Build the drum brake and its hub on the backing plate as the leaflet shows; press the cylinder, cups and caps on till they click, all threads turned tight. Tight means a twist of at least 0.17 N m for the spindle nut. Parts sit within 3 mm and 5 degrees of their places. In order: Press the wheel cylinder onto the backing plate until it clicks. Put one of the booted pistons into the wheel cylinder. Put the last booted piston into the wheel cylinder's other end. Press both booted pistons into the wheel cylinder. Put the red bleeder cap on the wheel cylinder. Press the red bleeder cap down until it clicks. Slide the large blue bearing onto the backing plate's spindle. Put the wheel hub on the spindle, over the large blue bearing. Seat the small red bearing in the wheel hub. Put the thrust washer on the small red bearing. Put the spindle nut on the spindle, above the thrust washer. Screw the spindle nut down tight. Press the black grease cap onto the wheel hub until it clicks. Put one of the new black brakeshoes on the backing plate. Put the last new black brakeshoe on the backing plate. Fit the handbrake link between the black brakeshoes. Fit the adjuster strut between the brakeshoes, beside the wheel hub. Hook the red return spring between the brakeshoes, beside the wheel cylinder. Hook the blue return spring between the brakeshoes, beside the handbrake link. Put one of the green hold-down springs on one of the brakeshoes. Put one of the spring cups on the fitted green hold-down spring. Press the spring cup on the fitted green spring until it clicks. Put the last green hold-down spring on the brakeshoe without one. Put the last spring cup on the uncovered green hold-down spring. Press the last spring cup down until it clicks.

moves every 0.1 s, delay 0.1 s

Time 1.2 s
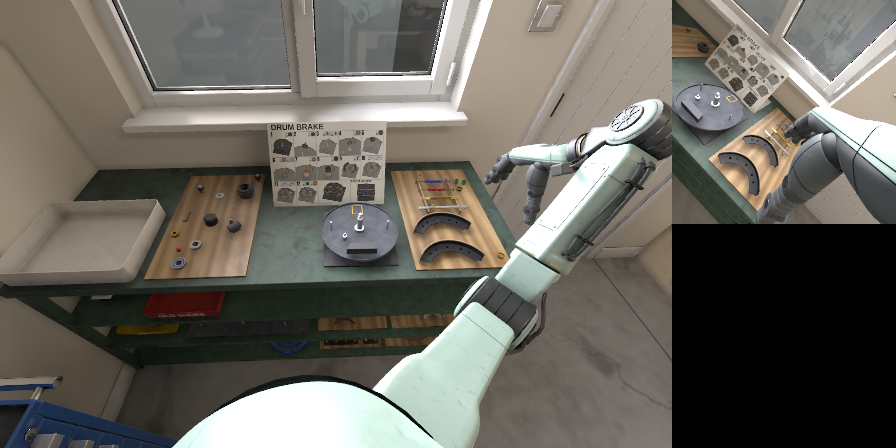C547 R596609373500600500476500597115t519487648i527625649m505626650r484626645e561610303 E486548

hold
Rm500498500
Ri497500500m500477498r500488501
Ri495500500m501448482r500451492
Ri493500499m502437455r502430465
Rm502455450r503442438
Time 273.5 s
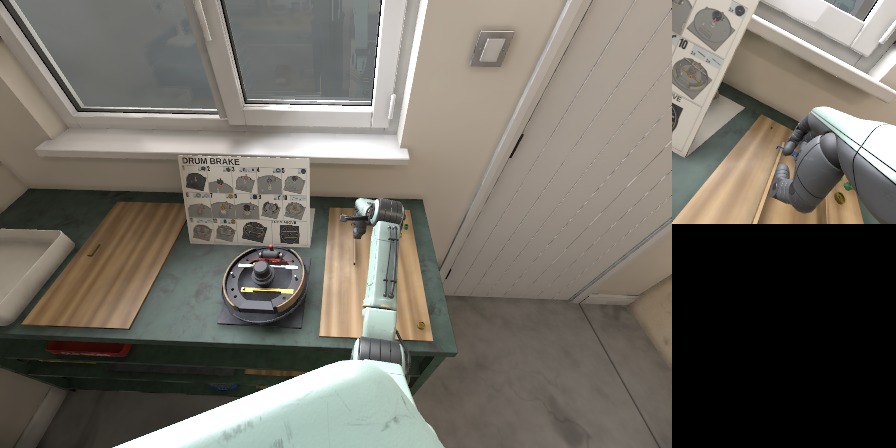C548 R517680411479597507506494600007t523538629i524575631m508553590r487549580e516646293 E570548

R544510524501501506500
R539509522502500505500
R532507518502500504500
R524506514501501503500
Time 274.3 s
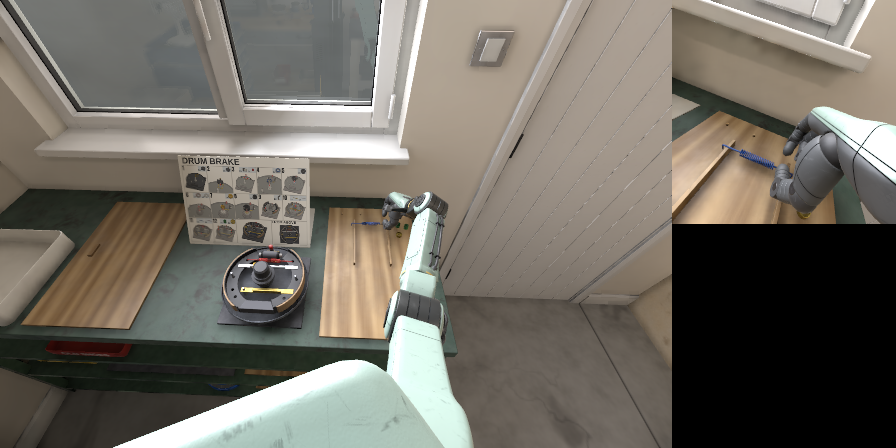C548 R540685425468594508507493600007t523538629i524575631m508553590r487549580e533629308 E570548

hold
hold
R496503500
R492508501
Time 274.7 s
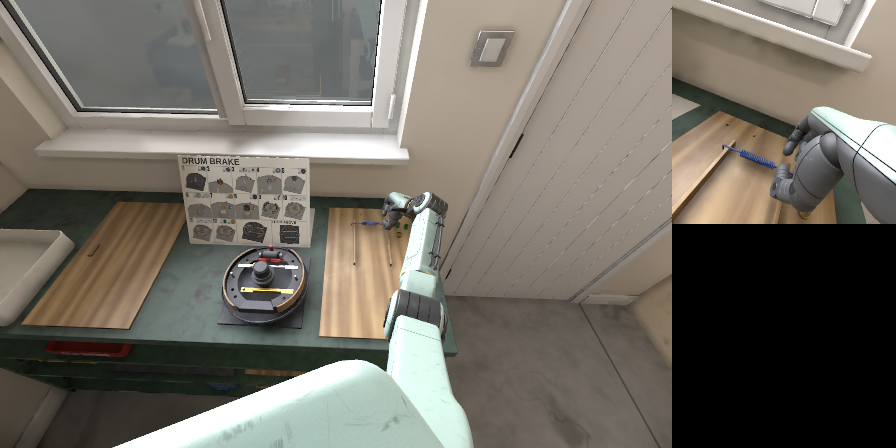C548 R540685425468594508507493600007t523538629i524575631m508553590r487549580e533629308 E570548

R490512502
R491512502
R493511501
R496510501
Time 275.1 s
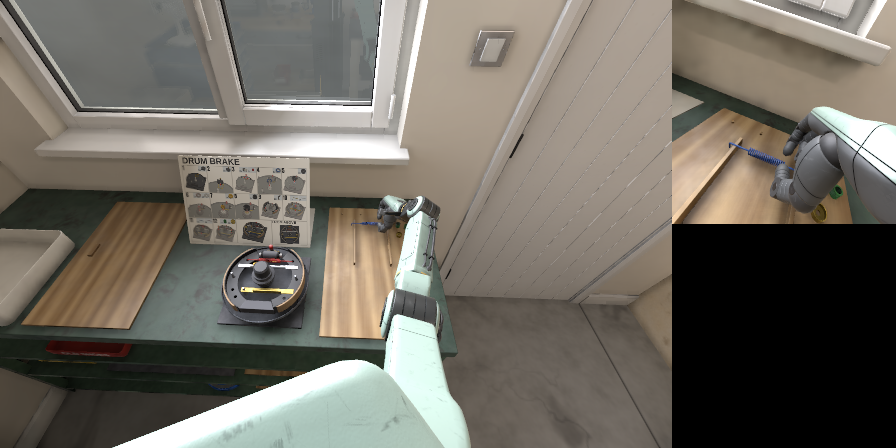C548 R536690425468594508507494600007t523538629i524575631m508553590r487549580e532629309 E570548

R498506501
R499502500
hold
hold
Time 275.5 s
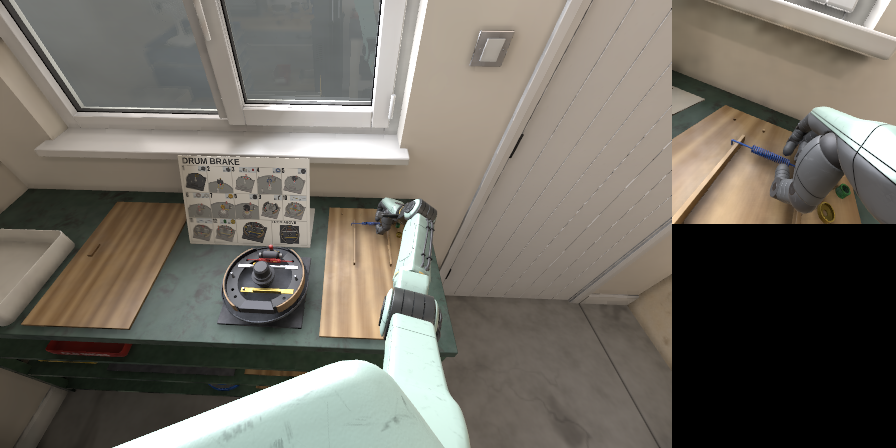C548 R535693426468594508507494600007t523538629i524575631m508553590r487549580e531629309 E570548

R500499500t499499500i500499500
R500499500t500502500i501495500
R500499500t500504500i501495500
Ri501495500
Rt500504500i501495500
Rt500503500i500495500
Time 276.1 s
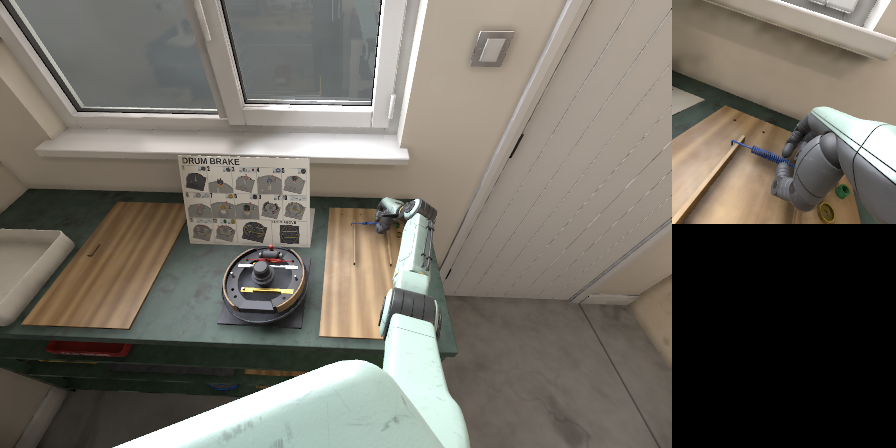C548 R535692426468594508507493600001t522540629i525570631m508553590r487549580e531629309 E570548

Rt500500499i500499500
Rt500502498i500497498m500500499r500500499
R500499500t500506496i501493495m500499496r500500496
R500492500t501508496i502492495
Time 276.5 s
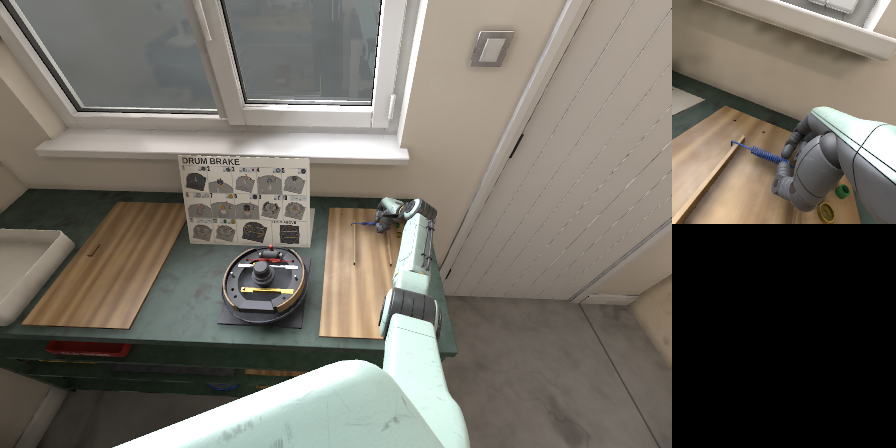C548 R535692426468594508507493600000t522541629i525567631m508553589r487549579e531629309 E570548

R500484500m500500496r500500496
R500480499t501506498i501494497m500500496r500500497
R499479498t500505498m500500496r500500497
R498477496i500495498m500500496r500501497
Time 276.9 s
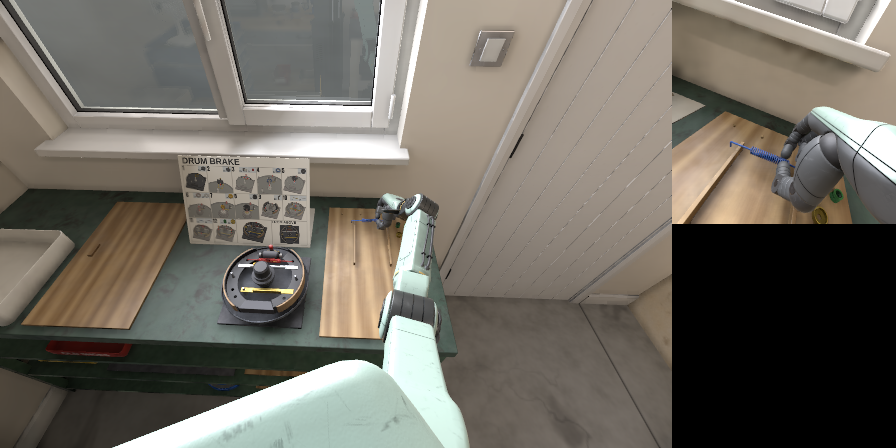C548 R535686426468594509507493600000t523542628i525567631m508552584r487549574e531630308 E570548

R496475493m500500496r500501497
R491476485i501494497m500500496r500501497
R486480477t501506497r500501497
R483483471t501508497i502492496m500501498
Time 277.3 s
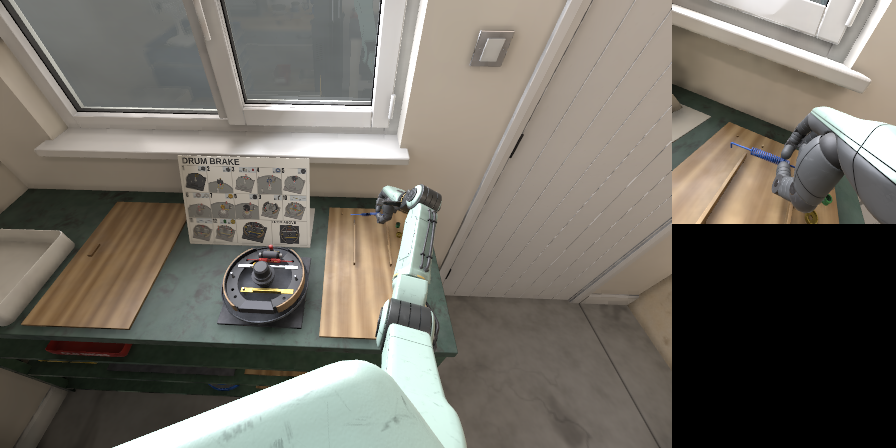C548 R533676422468594509507493600000t522541629i524567631m508552579r487550570e529634304 E570548

R480484467t501509496i502491495r500501498
R478485464t501510495i502490494m500502498r500501499
R476485460i502489494
R474484457
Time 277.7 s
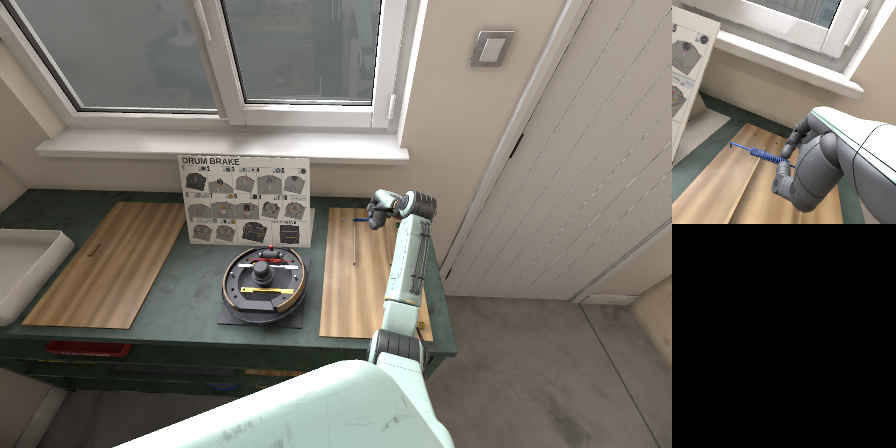C548 R524669408468594509507493599000t522542629i525567631m508553576r487551568e524645293 E570548

R472483455
R469484454
R466486453499499501500
R464487453
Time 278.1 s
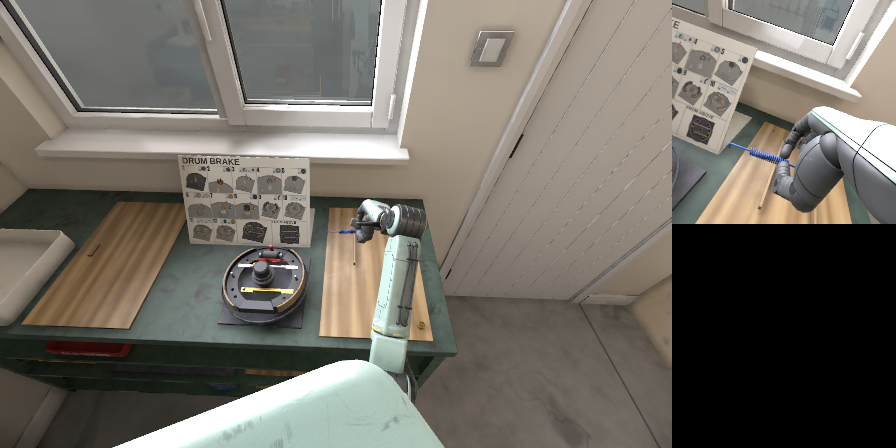C548 R512661389468594510507492599000t523542629i526567631m508554575r487551568e517654280 E570548

R461489454499500501500
R459492455
R458494457499499501500
R455496460499499502500
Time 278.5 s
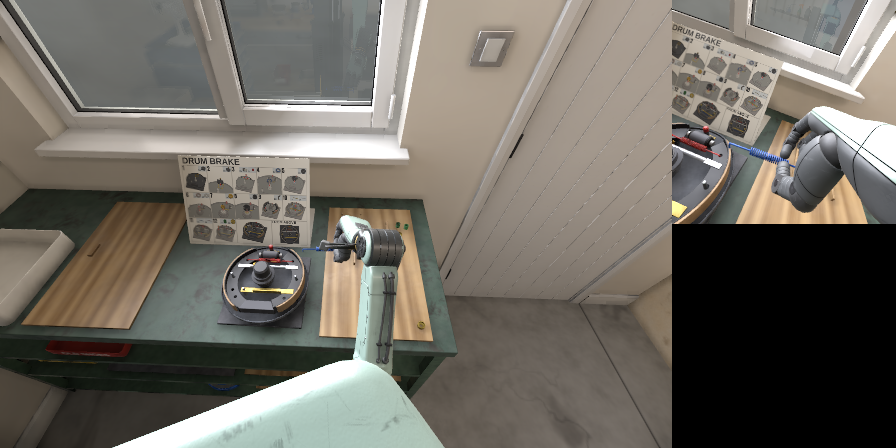C548 R496656368468594510508492599000t523542629i526567631m508554575r487551568e511660265 E570548

R451501465
R447507472
R445512479
R444516486
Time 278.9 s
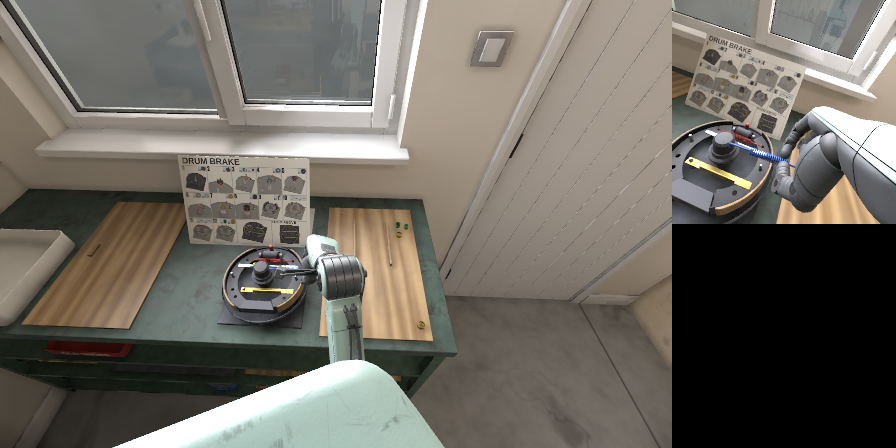C548 R474656353467594510508492599000t523542629i526567631m508554575r487551568e505663253 E570548

R450520492500500501500
R461526495
R474529496
R488526498
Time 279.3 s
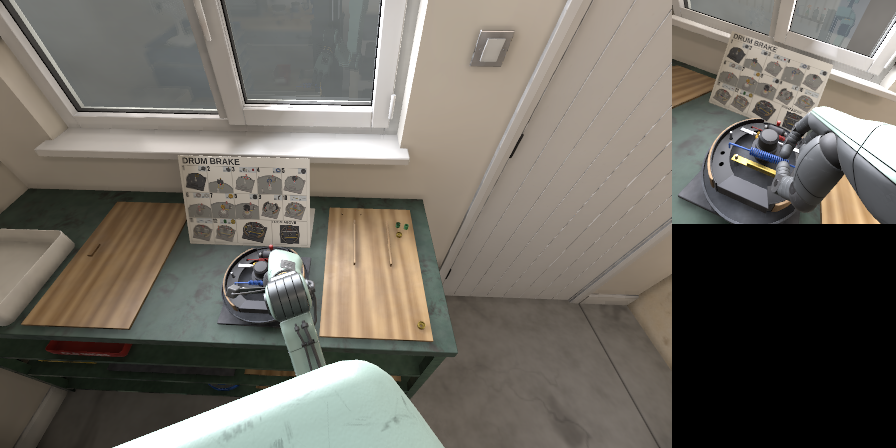C548 R453665349467594509508493599000t523542629i526567631m508554575r487551568e503664248 E570548

R497519500
R500509501500500501500t501509496i500491494
Rt501506498i500494496r500501499
Rt501504498i500495496
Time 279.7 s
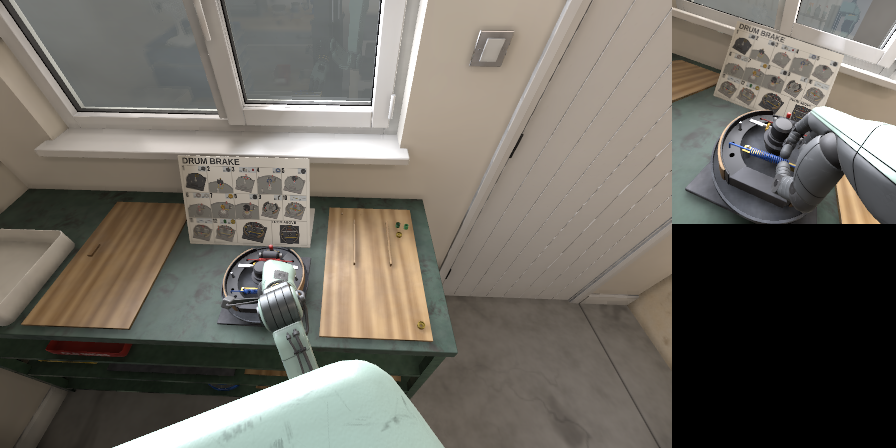C548 R449673348466594509508493599000t523542629i526567631m508554575r487551568e504664244 E570548

Rt501505498
R501501499501500500500
R501504499504500500500i501495497
R500506498506500500500
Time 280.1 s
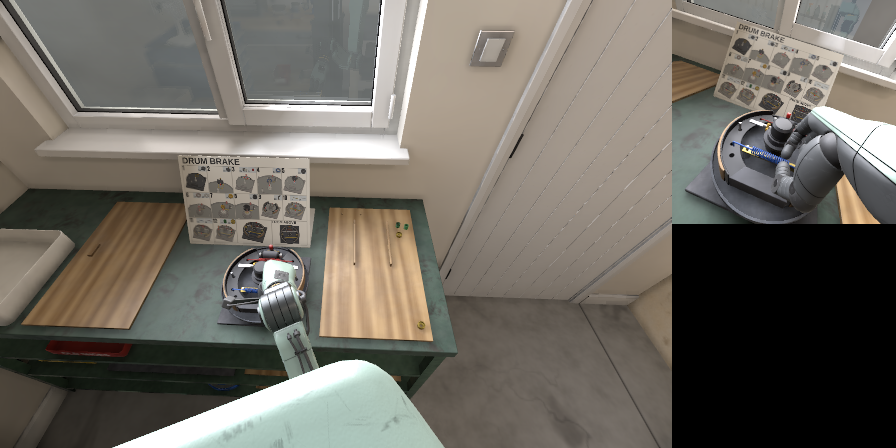C548 R450674348466594510508493599000t523541629i525567631m508554575r487552567e504664244 E570548

R500506498506500500500
R500506499506499500500
R500507500504499499500
R500507500502500499500
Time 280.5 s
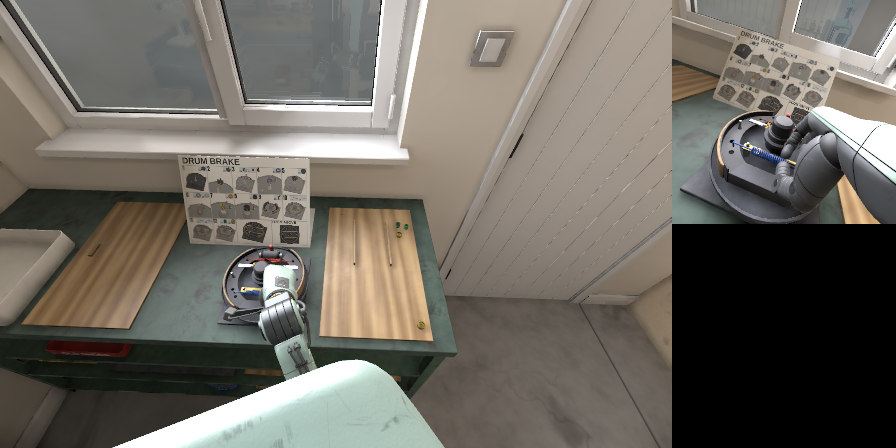C548 R450676348466592518507484598000t523541629i525567631m508554575r487552567e507665238 E570548

hold
hold
hold
R501500500500501499500
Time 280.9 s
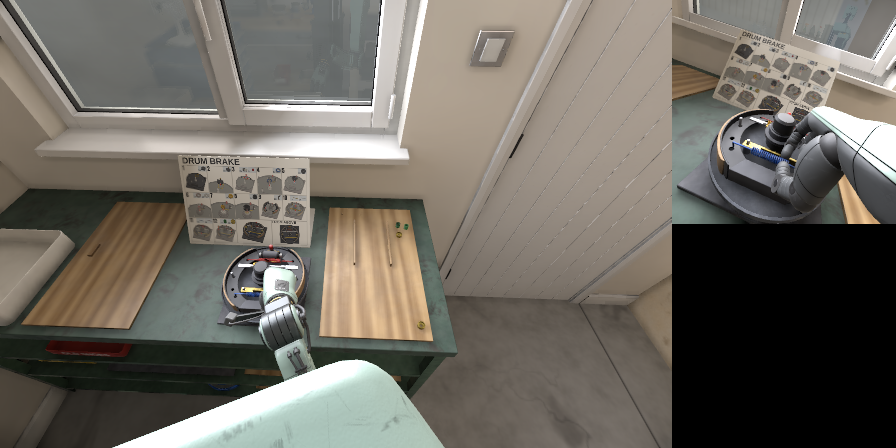C548 R450678348467592519507482598000t523541629i525567631m508554575r487552567e507665236 E570548

R500502500500501497500
R500504500
R500505500500500498500
R500503500
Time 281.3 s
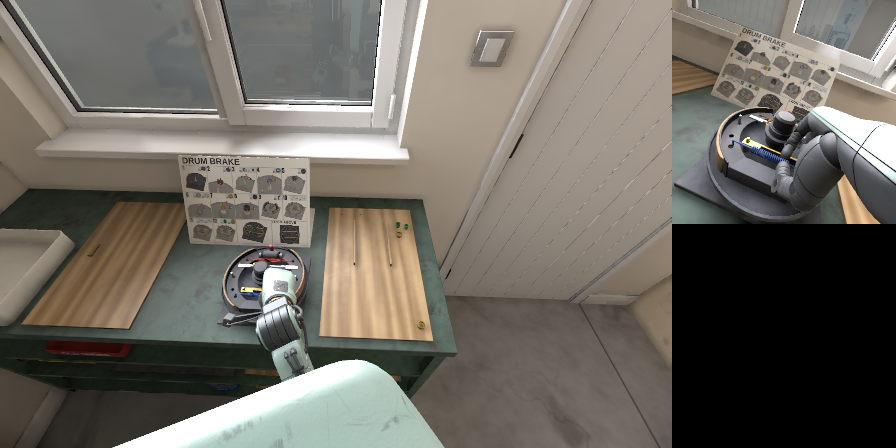C548 R450679348470593520508482598000t523541629i525567631m508554575r487552567e507665237 E570548

hold
Rt500505498
hold
Rt500504498i500496498
Rt500501499i500499499
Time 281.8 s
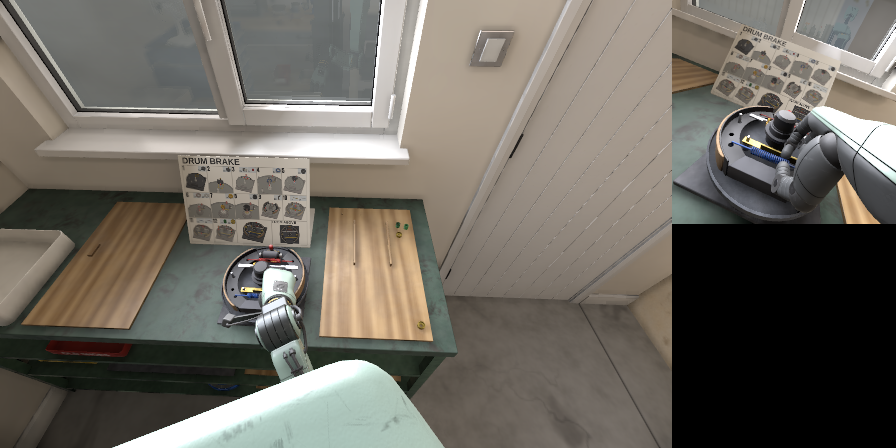C548 R450680348471594520507482598000t523541629i525567631m508554575r487552567e507665237 E570548

Rt500499500i500501500
hold
Rt500498500i500501500
Ri500501500
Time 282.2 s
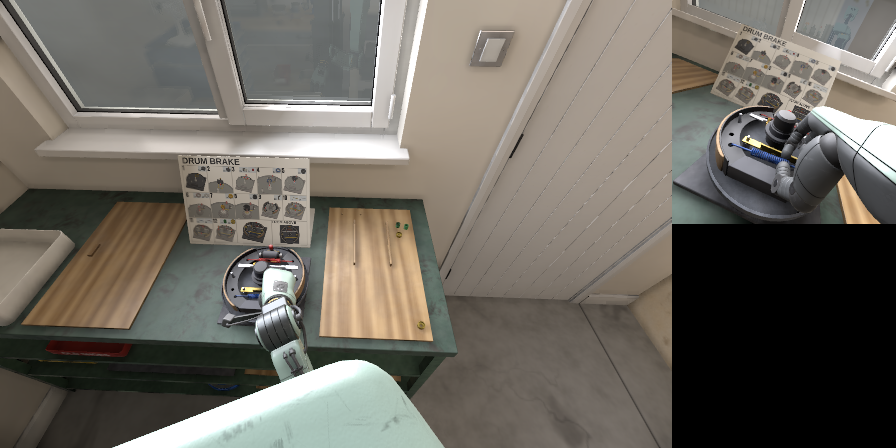C548 R450680348471594520507482598001t523541628i525568631m508554575r487552567e507665237 E570548

Rt500496501i500502500
Ri500502500
hold
Rt500497501
Rt500497501
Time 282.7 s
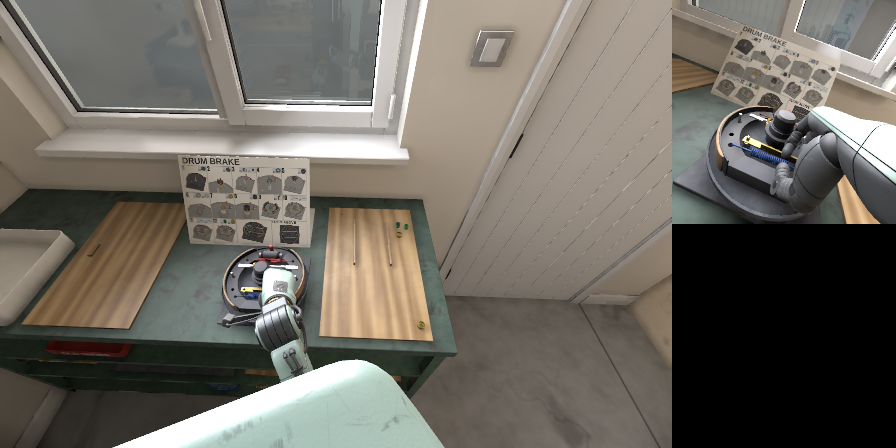C548 R450680348471594520507482598004t523538628i525570631m508554575r487552567e507665237 E570548

Rt500497501
hold
Rt499500501i500498500m499498514r500496513
Rt499504500i500495500
R500501499i500495500
Rt499505500i500495500
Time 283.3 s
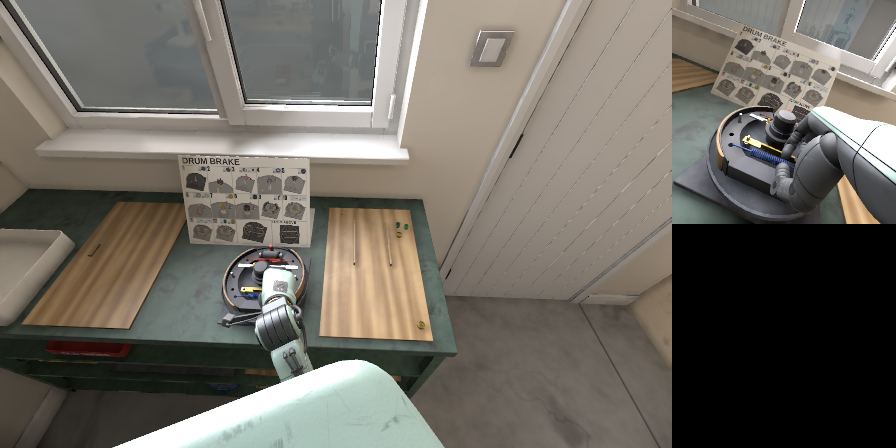C548 R450680348471594520507482598000t523540629i525567631m508552588r487548578e507665237 E570548

Rt499500500i500498499
Rt500502499i501496498m500500498r500500498
Ri501496497m500500496r500500496
hold
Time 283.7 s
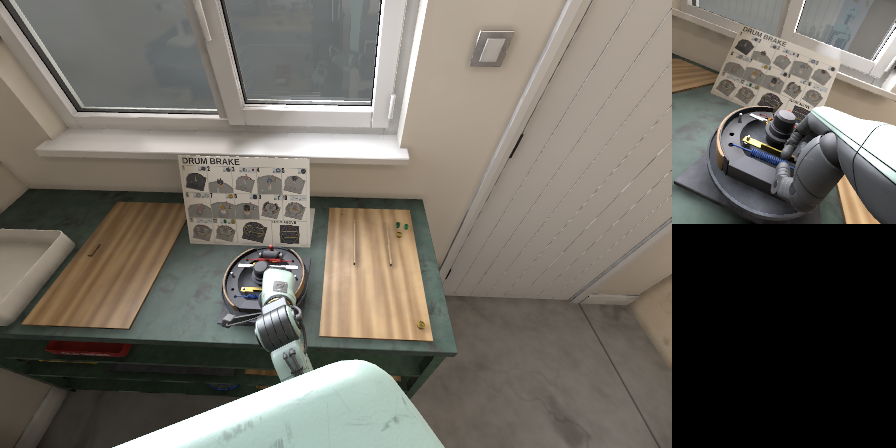C548 R450680348471594520507482598000t523540629i525567631m508552588r487548578e507665237 E570548

Rm500500496r500500496
hold
Rm500500496r500501497
hold
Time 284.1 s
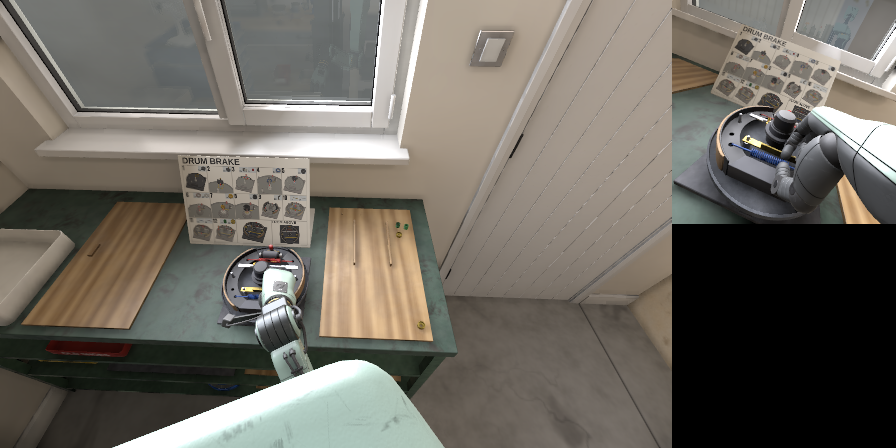C548 R450680348471594520507482598000t523540629i525567631m508552583r487548574e507665237 E570548

R499501501
R498501501m500501499r500501499
R498501501
hold
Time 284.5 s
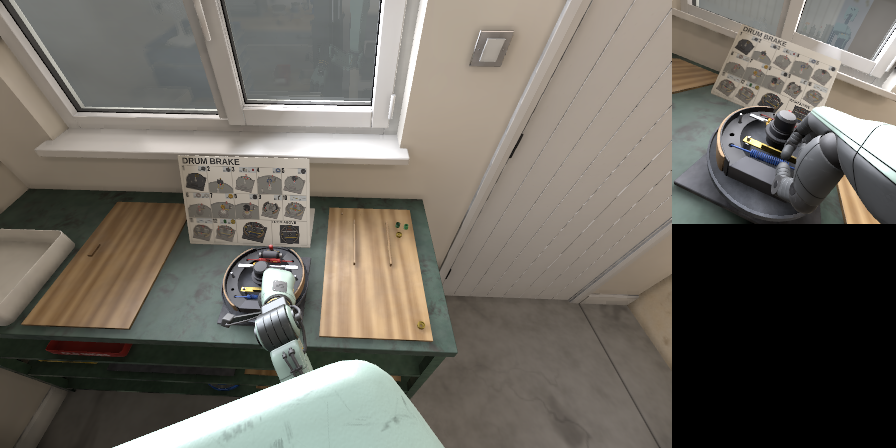C548 R450680348471594520507482598000t522540629i525567631m508553580r487550572e507665237 E570548

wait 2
Rt500501499i500499499
Rt500500499i500499500
Rt500499500i500501500
hold
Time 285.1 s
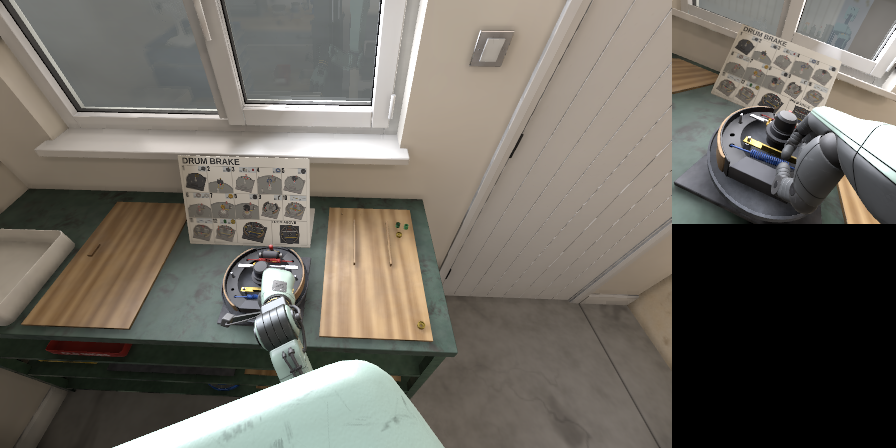C548 R449680348471594520507482598001t522540628i525566631m508553580r487550572e507664237 E570548

Rt500498501i500502500
Rt500497501i500502500
Rt500496501i500502500
Rt500496501
Rt500496501
R500501500
Rt500497501
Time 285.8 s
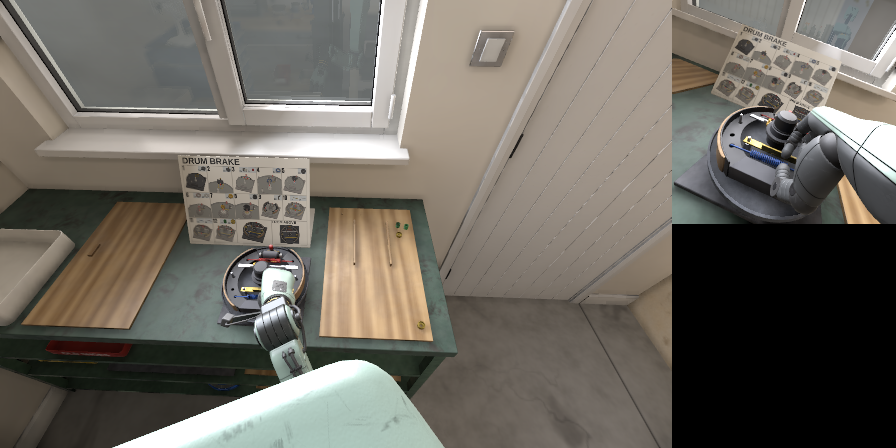C548 R449680348471594520507482598004t523537628i525569631m508553580r487550572e507665237 E570548

Ri499501500
Rt499497502
R500496500t499492502i498508500m500500503r500499502
R500487500t499490502i499509500m500499506r500499505
R501479501t500494500m500499506r500499506
R502474502t500502499m500499504r500499505
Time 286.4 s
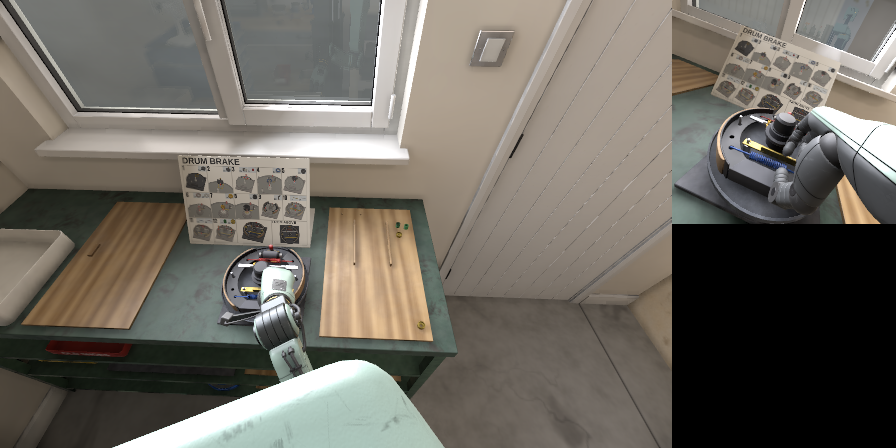C548 R450677348471594520508482598015t522530630i523576631m508553583r487549574e506664238 E570548

R510476508499501499500t500505499m500500503
R524483518498503498500t500505499m500501503r500500502
R536493527498503497500
R544503533498504496500
